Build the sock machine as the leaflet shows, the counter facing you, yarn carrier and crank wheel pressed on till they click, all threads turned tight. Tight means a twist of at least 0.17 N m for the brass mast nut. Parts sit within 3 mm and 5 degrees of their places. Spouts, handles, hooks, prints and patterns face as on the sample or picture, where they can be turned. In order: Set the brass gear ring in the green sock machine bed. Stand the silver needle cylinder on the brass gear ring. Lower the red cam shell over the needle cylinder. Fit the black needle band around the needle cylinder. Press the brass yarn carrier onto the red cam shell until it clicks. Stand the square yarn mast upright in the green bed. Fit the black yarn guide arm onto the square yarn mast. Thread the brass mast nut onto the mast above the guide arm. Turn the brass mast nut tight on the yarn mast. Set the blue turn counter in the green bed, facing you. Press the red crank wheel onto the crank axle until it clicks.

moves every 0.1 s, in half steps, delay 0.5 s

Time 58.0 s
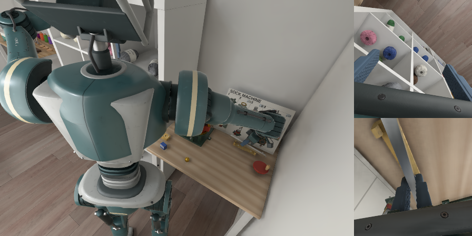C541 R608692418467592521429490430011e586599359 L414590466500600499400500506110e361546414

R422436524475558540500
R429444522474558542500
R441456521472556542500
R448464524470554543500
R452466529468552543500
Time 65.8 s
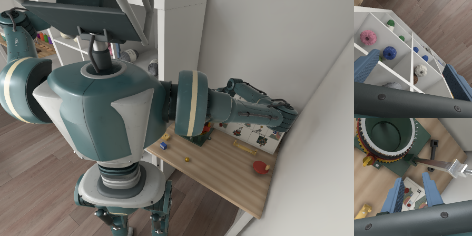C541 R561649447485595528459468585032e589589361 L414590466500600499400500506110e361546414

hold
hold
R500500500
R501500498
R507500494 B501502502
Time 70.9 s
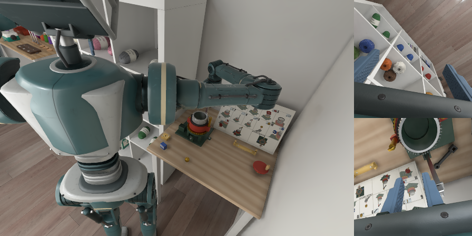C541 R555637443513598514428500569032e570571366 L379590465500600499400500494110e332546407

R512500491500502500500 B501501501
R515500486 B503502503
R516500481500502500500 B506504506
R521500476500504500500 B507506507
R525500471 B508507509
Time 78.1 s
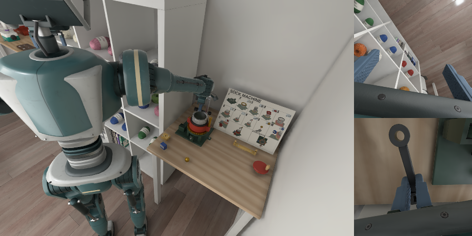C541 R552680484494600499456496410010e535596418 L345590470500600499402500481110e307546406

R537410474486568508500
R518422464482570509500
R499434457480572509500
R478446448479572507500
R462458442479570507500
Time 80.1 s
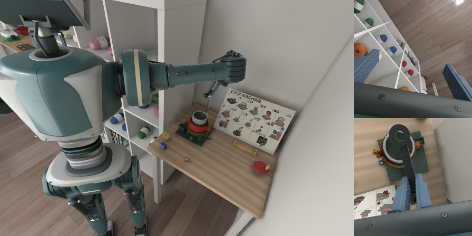C541 R552631454466594493421476556010e549562389 L345590470500600499402500481110e307546406

R500510500
R500510500
R498506501
R496502499
R494500500
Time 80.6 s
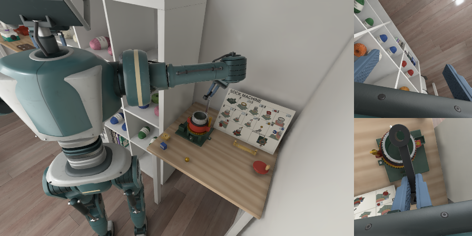C541 R552633454466594494421475556010e549562388 L345590470500600499402500481110e307546406

R493498498
R496500499
R500504500501500498500
R500508500503500487500
R499508498504500474500
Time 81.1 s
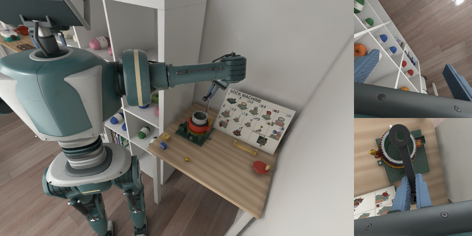C541 R552635454466594494421475556010e549562388 L345590470500600499402500481110e307547406

R499506498507500469500
R502506499508500469500
R502508499508500467500
R500508500507500469500
R500508500504500483500
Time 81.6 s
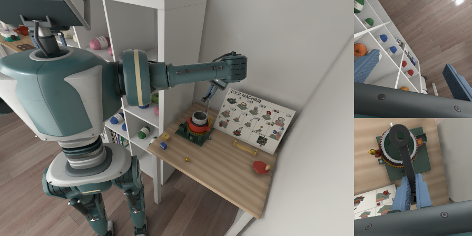C541 R551636453476597496419482556010e549560386 L345590470500600499402500481110e307546406

R500510500
R500512500
R502512499
R500510500
R500510500
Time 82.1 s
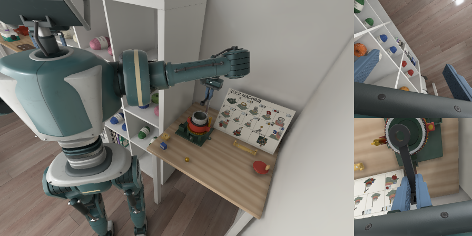C541 R551638453502600502416500555010e549555383 L345590470500600499402500481110e307546406

R500510500
R499514498
R500500500
hold
hold
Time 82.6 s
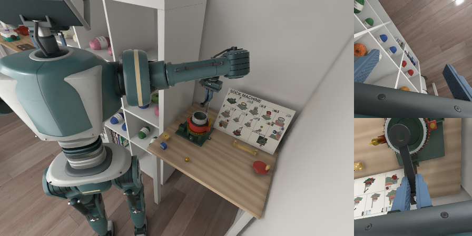C541 R551640454502600502417500555010e549556384 L345590470500600499402500481110e307546406

hold
hold
hold
R499502498500500500510
hold
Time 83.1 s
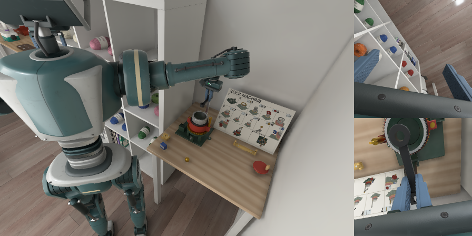C541 R551640454502600502416500555010e549556384 L345590470500600499402500481110e307547406

R500500500
hold
R500492500
R500472500
R498456499500494500500
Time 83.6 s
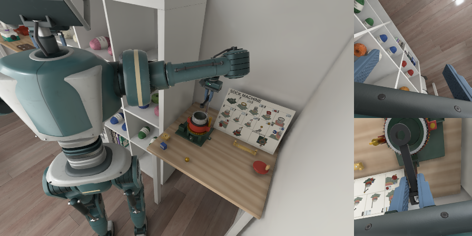C541 R551641453502600502416500555020e549556384 L345590470500600499402500481110e307547406

R495458489499474498500
R488468470499454498500
R474472439500440500500
R462476411498432501524
R460482403498432501500
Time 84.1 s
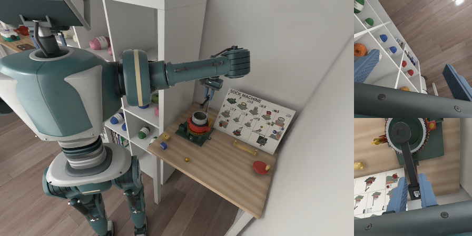C541 R551635453502600502416500554020e549554382 L345590470500600499402500481110e307546406

R462494409498432501500
R466508418498426501500
R471524427498422501500
R471542429498422501500
R472560433498422499500e493500473
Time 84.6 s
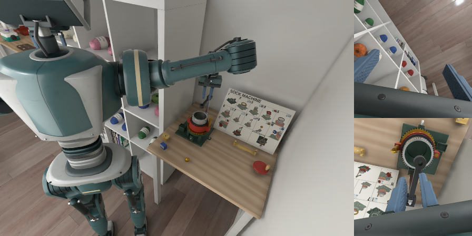C541 R543628436502600502400502501031e544543367 L345590470500600499402500481110e307546406

R473576435498420499500e501510489
R474590439498422501500e509510510
R477602442498426501500e519518534
R480608447498428501500e529534548
R481610451498424501500e533550557
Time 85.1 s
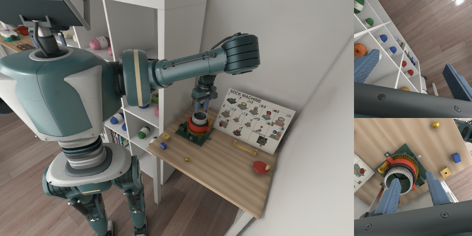C541 R534637415502600501424502435044e539539354 L345590470500600499402500481110e307546406

R482608455499422498500e533562562
R483604457499424498500e528570561
R484596461498430501500
R489572472498446501500
R493548481500462500500
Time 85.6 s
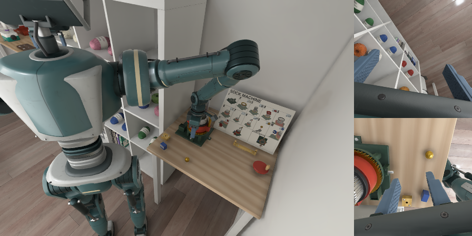C541 R528665400501600500487500401044e545547364 L345590470500600499402500481110e307546406

R497524490e501522527
R499506496499496498500
hold
R500498500500500500500
hold
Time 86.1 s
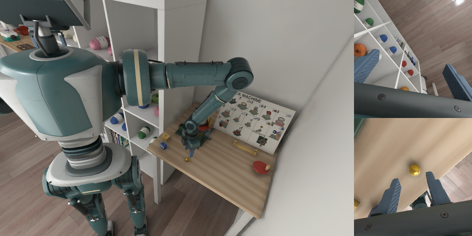C541 R523687391500600500543500410044e550564379 L345590470500600499402500481110e307546406

hold
R501516502
R499530502501500502500e499526535
R499536502e497530544
R498538501e496532542
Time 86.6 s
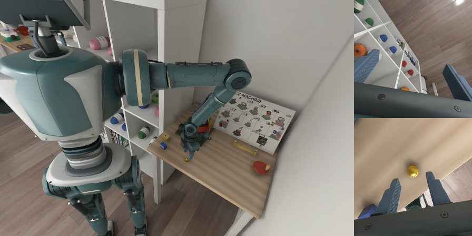C541 R523688391501600500545499410044e550564380 L345590470500600499402500481110e307546406

R498536501e495532536
R500530500
R500516500
R500506500
hold
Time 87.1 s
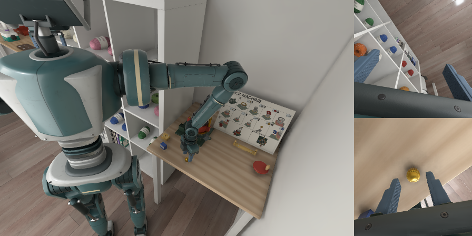C541 R523695391500600500545500411044e550571388 L345590470500600499402500481110e307547406

R500500500500500500460
R500500500500500500460
R500500500500500500460
R500498500500500500467
hold
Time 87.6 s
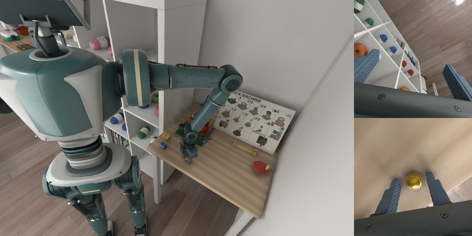C541 R523699391500600500545500410044e549574393 L345590470500600499402500481110e307546406

hold
hold
hold
R500478500
R501452502e506452466 Le500500500
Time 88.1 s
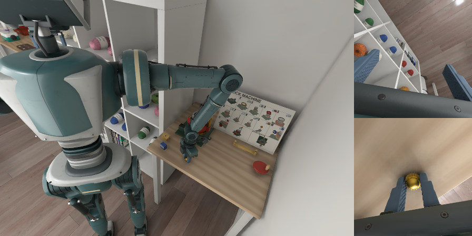C541 R523699391500600500545500410024e549574392 L345590470500600499402500481110e307546406

R511422510e502426452
R519402518e495400450
R529396532501500502500
R535400539
R535410540e466400511
R535424539e460412535
R532436535e452422562
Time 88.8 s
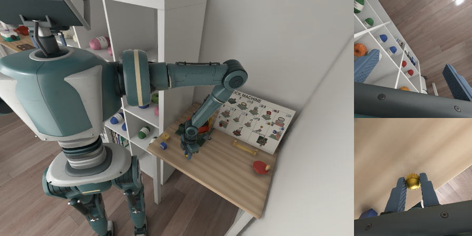C541 R525686392500600500544500410024e549559383 L345590470500600499402500481110e307546406

R526452530e454440568
R522464527e467462533
R518470522e489478482
R518468520501500502500e498484453
R518468520
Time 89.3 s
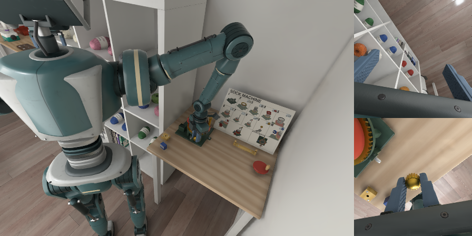C541 R534662402500600500545500411024e540532389 L345590470500600499402500481110e307546406

R523458533
R535438555
R544428573
R542432588
R534446599501500502500e513518517
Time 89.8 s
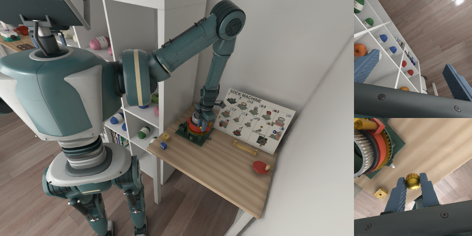C541 R540652409500600500545500411024e535526386 L345590470500600499402500481110e307547406

R528460608e518528539
R520476610e522540552
R512492610e522550560
R506502596e518550555
R500506572
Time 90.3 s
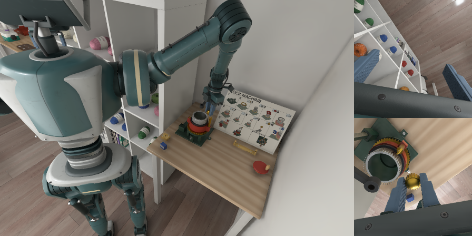C541 R550635427500600500545500411024e537527379 L345590470500600499402500481110e307546406

R499504546
hold
hold
hold
R500500500
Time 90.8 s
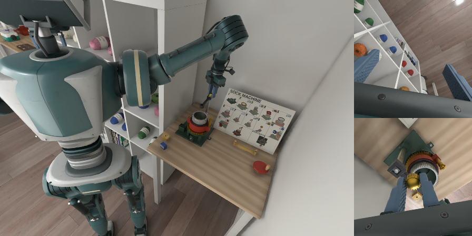C541 R554631455500600499545500411024e542539393 L345590470500600499402500481110e307547406

hold
R500504500499500498500
R500508500
R500510500501500498500
R502510499
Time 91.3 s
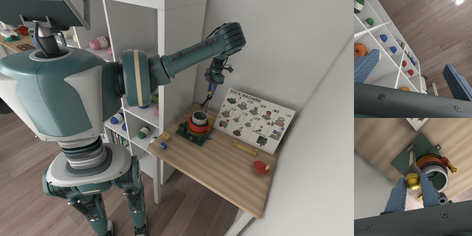C541 R554632459500600500545500411024e543541395 L345590470500600499402500481110e307547406

R501510498499500498500
R500510500
R500508500
R500500500
hold
hold
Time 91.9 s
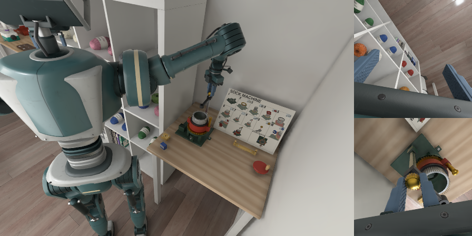C541 R555634459502600500545500411024e543542395 L345590470500600499402500481110e307547406

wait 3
R500500500500544500500
R499502498500586500500e490484511
R501502498500602500500
R502502499500604500500e484478519
R502502499500602500500
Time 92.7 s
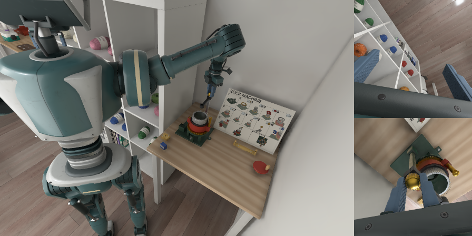C541 R554635459502600500545499411024e543542396 L345590470500600499402500481110e307547406

R500502500499602498500e481478523
R500502500499604498500
R501502498498602501500e476478527
R501502498498602501500
R500502500498604499500e483486521
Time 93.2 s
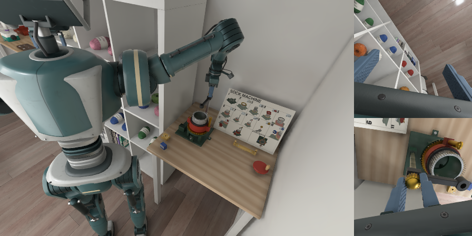C541 R554635459501600501467501406024e540537399 L345590470500600499402500481110e307547406

R500502500499604498500e494496510
R501502498500604500500
R501502498500604500500e499500502
R502502499498602501500e504504499
R502502499500604500500e502504499
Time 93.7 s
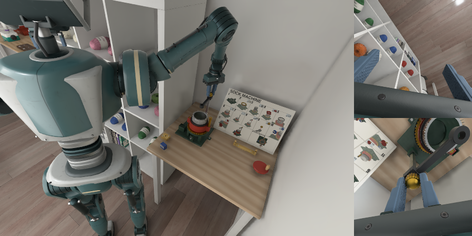C541 R554635459502600501403502474024e534532405 L345590470500600499402500481110e307547406

R501502498499604498500e499500502
R499502498498604499500e497498505
R502502499498604499500e499500504
R501502498498604499500e499500504
R501502498498602501500e499500502
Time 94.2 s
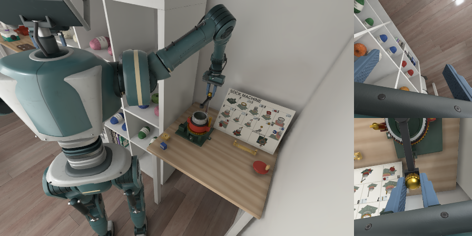C541 R554635459501600501424500565024e534532405 L345590470500600499402500481110e307547406

R501502498498602501500e497500505
R499502498498602499500e501502502
R499502498498602499500e499500502
R499502498498604501500e496500507
R501502498498604501500
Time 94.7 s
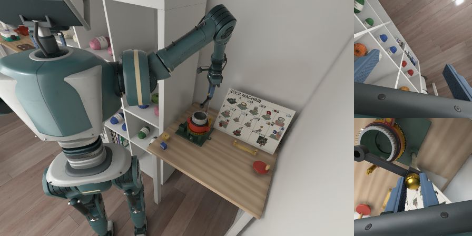C541 R554635459501600501512499599024e534532405 L345590470500600499402500481110e307546406

R501504498498604501500
R500504500498602501500
R500504500500596500500
R500504500500562500500
R500504500500522500500
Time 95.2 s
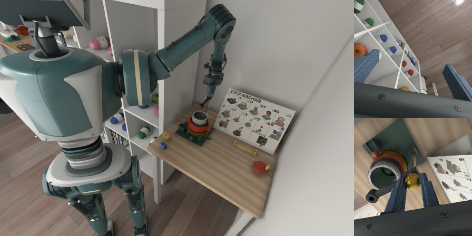C541 R554635459502600501588498547024e533531407 L345590470500600499402500481110e307547406

hold
hold
R500500500500500500500
hold
hold
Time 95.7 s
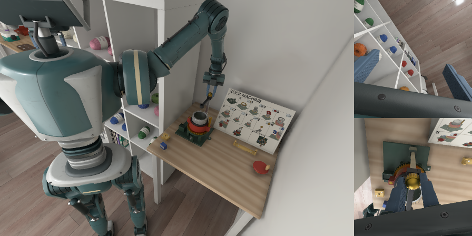C541 R554635459502600501596498474024e528528412 L345590470500600499402500481110e307547406

hold
R501500502500498500510
hold
R500500500500500500500
R500500500
R500500500500482500500
R500502500498440501500
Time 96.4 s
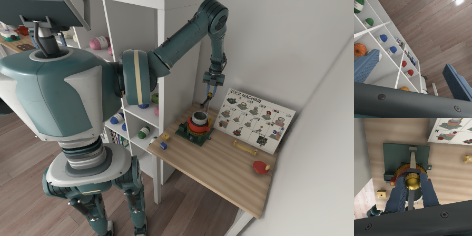C541 R554635459502600501596498473026e528528411 L345590470500600499402500481110e307547406

R500502500498404501500
R501502502500392500500e528520472
R500500500500388500500
R500500500500390500500
R498500501500390500500e525524475
